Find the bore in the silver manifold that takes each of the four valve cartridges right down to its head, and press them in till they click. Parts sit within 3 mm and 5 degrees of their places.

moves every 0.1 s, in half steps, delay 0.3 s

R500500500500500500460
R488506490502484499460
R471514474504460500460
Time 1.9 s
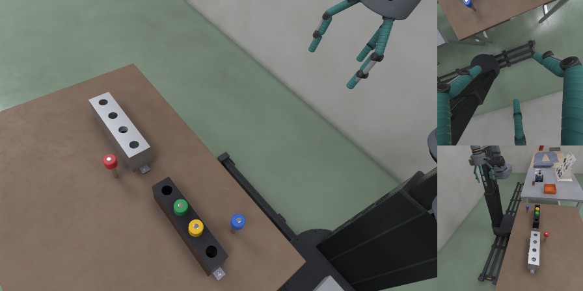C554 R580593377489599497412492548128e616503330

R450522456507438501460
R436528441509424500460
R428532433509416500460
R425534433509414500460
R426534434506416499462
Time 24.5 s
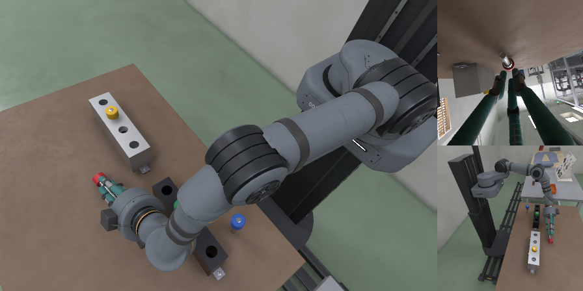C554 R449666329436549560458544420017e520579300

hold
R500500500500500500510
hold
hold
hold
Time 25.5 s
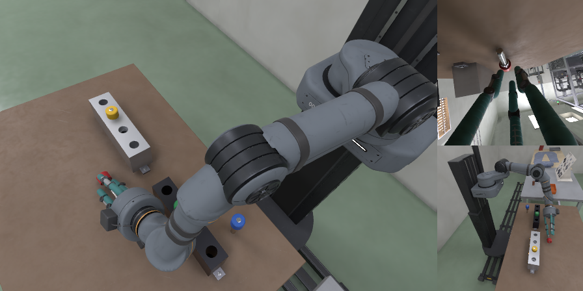C554 R449666329436549560458544420034e520579300

R489464514467502465500
R485470519462500461500
R477478521461500459500
R473486523461502459500
R471490526460502462500
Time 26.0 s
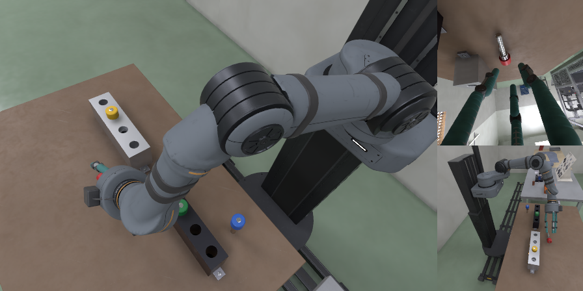C554 R447657331449571549466535413053e516560307

R471492526461500464500
R472494528460500462500
R472494525458498461500
R477496516464498469500
R486496507477498481500
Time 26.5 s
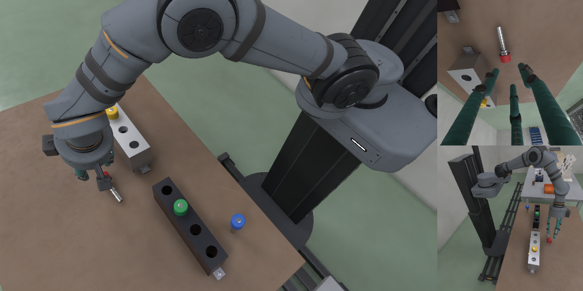C554 R440654338480596521474516405053e499544331

R497498499487500491500
R501500497495500498500
hold
hold
R498500501
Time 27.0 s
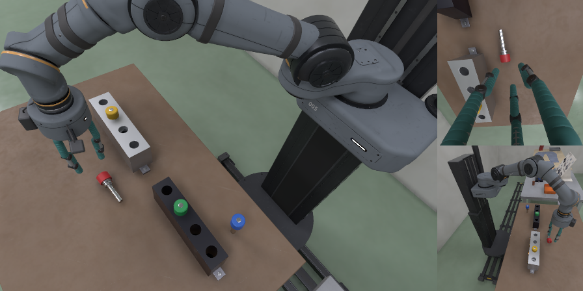C554 R436653341500600500477500403053e488552350

hold
hold
R511532503
R522566504500502500500
R520580503500504500500
R510576502
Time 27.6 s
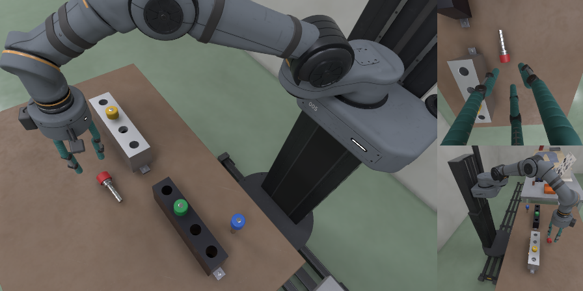C554 R436653341500600500477500403053e488552350

R504558500500502500500
R502536499500504500500
R500518500
R500510500
hold
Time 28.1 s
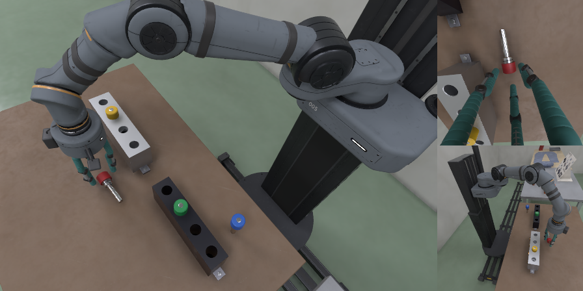C554 R440671342501600500475500403053e485561349

hold
R500500500501500502466
hold
hold
hold
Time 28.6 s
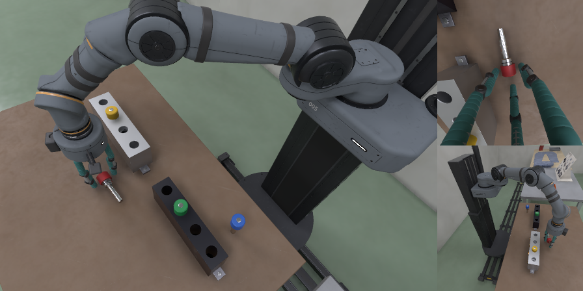C554 R440674342501600500473500404053e485564349

hold
hold
hold
hold
R500480500
